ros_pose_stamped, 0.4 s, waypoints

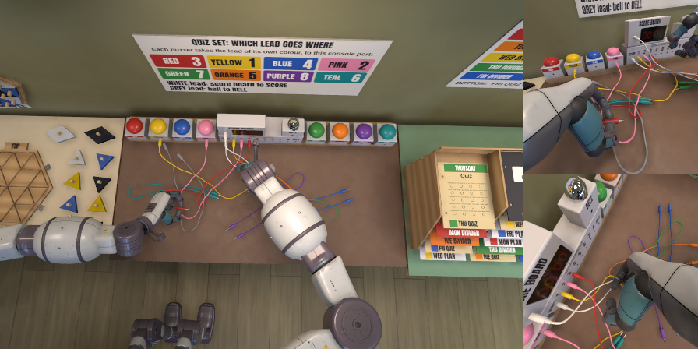R 738 -351 110, 24 62 -74, 4 -77 -63, 10, tips 24 37 133, 26 80 136, 9 55 93. L 598 -103 33, 3 -43 -90, -100 -6 -1, 0, tips 24 -40 133, 29 -65 136, 9 -56 78. Base. Camera 469 -406 1236, 22 0 -98, 3 -100 1
right_pose: {position: {x: 0.7375, y: -0.3508, z: 0.1097}, orientation: {x: -0.933, y: 0.021, z: -0.122, w: 0.336}}
right_gripper: {position: 0.0104}
right_thumb: {thumb_x: 0.0240, thumb_y: 0.0367, thumb_z: 0.1335}
right_index: {index_x: 0.0260, index_y: 0.0804, index_z: 0.1357}
right_middle: {middle_x: 0.0088, middle_y: 0.0548, middle_z: 0.0928}
left_pose: {position: {x: 0.5977, y: -0.1028, z: 0.0327}, orientation: {x: 0.709, y: -0.670, z: 0.164, w: 0.148}}
left_gripper: {position: 0.0000}
left_thumb: {thumb_x: 0.0244, thumb_y: -0.0405, thumb_z: 0.1332}
left_index: {index_x: 0.0292, index_y: -0.0653, index_z: 0.1356}
left_middle: {middle_x: 0.0088, middle_y: -0.0558, middle_z: 0.0785}
base: {forward: 0.0000, left: 0.0000, turn_left: 0.000}

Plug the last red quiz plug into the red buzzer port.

right_pose: {position: {x: 0.7374, y: -0.3507, z: 0.1089}, orientation: {x: -0.934, y: 0.021, z: -0.122, w: 0.336}}
right_gripper: {position: 0.0102}
right_thumb: {thumb_x: 0.0243, thumb_y: 0.0364, thumb_z: 0.1333}
right_middle: {middle_x: 0.0088, middle_y: 0.0545, middle_z: 0.0924}
left_pose: {position: {x: 0.5963, y: -0.0829, z: 0.0693}, orientation: {x: 0.710, y: -0.668, z: 0.162, w: 0.151}}
left_thumb: {thumb_x: 0.0253, thumb_y: -0.0493, thumb_z: 0.1294}
left_index: {index_x: 0.0302, index_y: -0.0565, index_z: 0.1304}
left_middle: {middle_x: 0.0088, middle_y: -0.0558, middle_z: 0.0784}
base: {forward: 0.0000, left: 0.0003, turn_left: 0.000}
